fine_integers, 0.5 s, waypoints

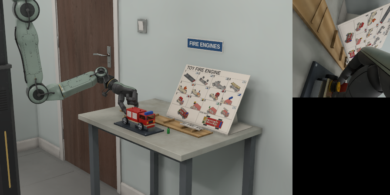R 458 -316 65, -36 -68 -65, 87 -49 4, 10, tips 20 34 148, 22 74 150, 8 54 76, -14 51 67. Base. Camera -820 -1955 648, 63 74 -24, 76 -65 0
45838,-31582,6541,21715,12390,-9780,1041,1982,3439,14824,2158,7363,14999,840,5417,7618,-1361,5117,6746,0,0,0

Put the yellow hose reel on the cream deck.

45833,-31588,6313,21646,12375,-9865,1146,1976,3334,14824,2139,7472,14995,839,5430,7626,-1359,5120,6738,30,0,0
